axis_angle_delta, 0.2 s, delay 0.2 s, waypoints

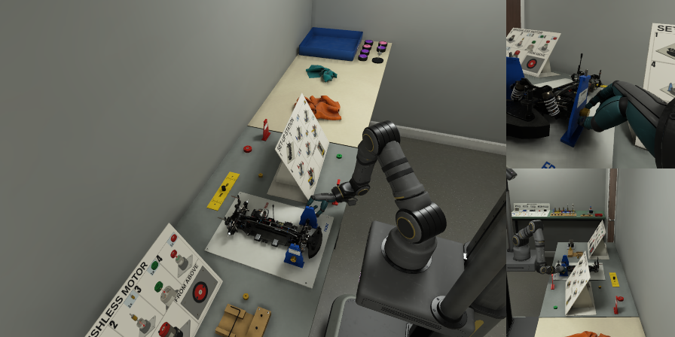R 393 -105 48, 28 65 -71, 93 0 36, 8, tips 13 26 105, 14 56 106, 6 36 61. Base. Camera 230 706 1066, 32 -66 -68, -92 -38 -6

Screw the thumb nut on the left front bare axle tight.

position: -0.2 0.1 -0.1; rotation: -0.02 -1.00 -0.04 16.3; gripper: 0.0; thumb: 0.2 2.4 -1.0; index: 0.2 -2.1 -0.9; middle: 0.0 0.0 -0.2
base: 0.0 -0.1 0.0
